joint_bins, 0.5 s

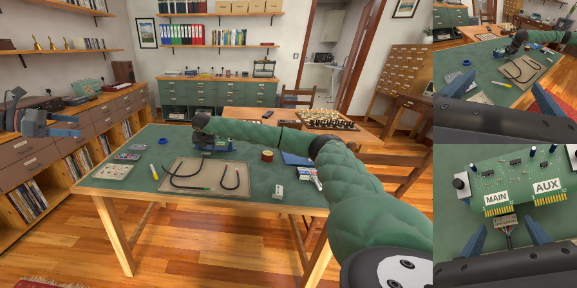R joints 74 58 -74 96 -124 87 77, 879 -477 45, 34 -29 -89, -65 -76 0, 73. L joints 59 22 -28 90 99 -78 138, 878 27 291, 5 -94 -34, -100 -2 -8, 110. Torso joints 536. Camera 140 -53 528, 73 -49 -47, -55 -83 0

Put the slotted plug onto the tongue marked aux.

126 124 131 112 150 130 117 152 128 128 128 128 128 128 128 255 128
